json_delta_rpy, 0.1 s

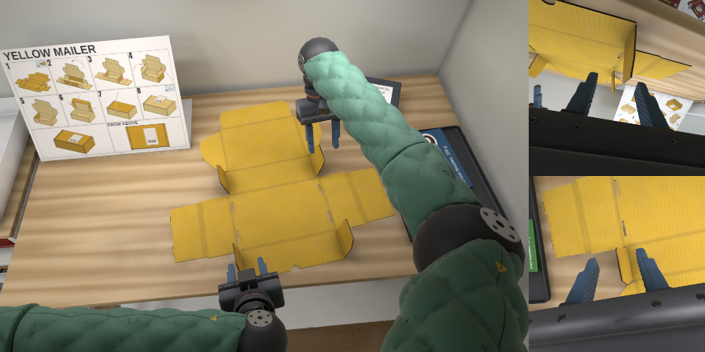R 792 -570 107, -45 1 -89, 0 100 1, 50. L 543 -328 96, 77 0 -64, 0 100 0, 50. Base. Camera 298 -343 832, 52 -8 -85, -22 -97 -4

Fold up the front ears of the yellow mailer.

{"right": {"position": {"x": 7.5, "y": -0.7, "z": -1.4}, "rotation": {"roll": 0.1, "pitch": 0.9, "yaw": -0.1}, "grip": 0.47}, "left": {"position": {"x": -2.6, "y": 1.3, "z": -1.4}, "rotation": {"roll": 0.0, "pitch": -3.6, "yaw": 0.0}, "grip": 0.48}}
